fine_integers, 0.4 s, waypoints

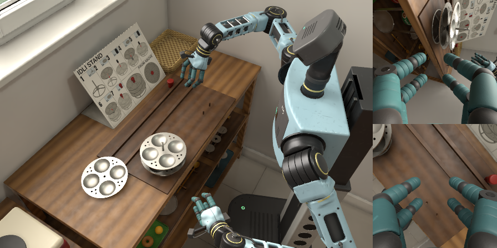R 463 -266 200, 37 21 -91, 47 -88 -2, 39, tips 19 -28 131, 19 28 131, -19 28 131, -19 -28 131. L 345 241 116, 49 -77 -41, 22 -34 91, 24, tips 18 20 131, 19 -20 131, -19 -20 131, -19 20 131. Base. Camera 304 780 1127, 11 -65 -75, -99 -16 0
46319,-26630,20036,-28662,-7167,-6294,3945,1859,-2786,13092,1857,2779,13083,-1857,2775,13077,-1857,-2766,13114,34488,24072,11580,19295,5552,3600,2361,1844,1977,13062,1857,-2004,13123,-1857,-1997,13087,-1857,2006,13136,0,0,0

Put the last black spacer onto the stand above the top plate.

48541,-39503,12900,-30541,145,-7280,3966,1859,-2796,13092,1857,2800,13082,-1857,2797,13077,-1857,-2786,13114,34486,24056,11583,19295,5554,3603,2399,1843,1997,13068,1857,-2019,13154,-1857,-2028,13069,-1857,1995,13141,4,-8,3
